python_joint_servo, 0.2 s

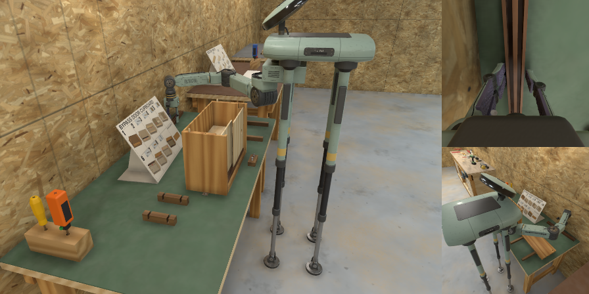R joints 51 93 -92 78 93 -89 110, 816 -125 26, 0 0 -100, -99 -12 0, 40. Torso joints 604. Base. Camera 17 1541 731, 25 -86 -45, -96 -27 -2
arm.servo_j([0.889, 1.622, -1.609, 1.364, 1.628, -1.548, 1.923])
arm.gripper.move(0.040)
torso.move(0.604)
base.move(0.000, 0.000, 0.000)

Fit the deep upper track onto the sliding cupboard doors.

arm.gripper.move(0.022)
